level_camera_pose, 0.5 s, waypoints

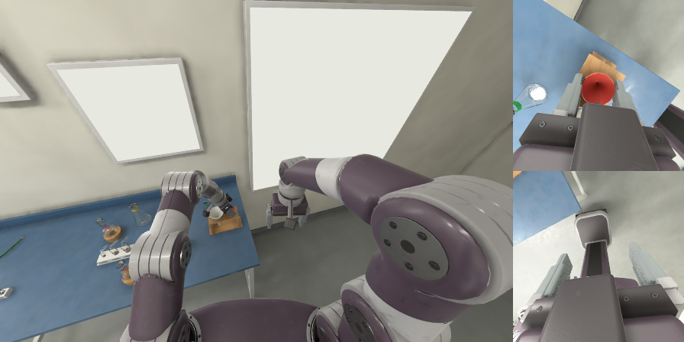R 93 494 310, 0 100 0, 100 0 4, 94. L -138 749 543, 27 94 21, 60 0 -80, 50. Base. Camera 1733, 0 66 75, 100 0 0
R523624327500600500600500504094 L465687386527594521560500420050 B500500500

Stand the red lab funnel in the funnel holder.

L465688386527594520560500420063
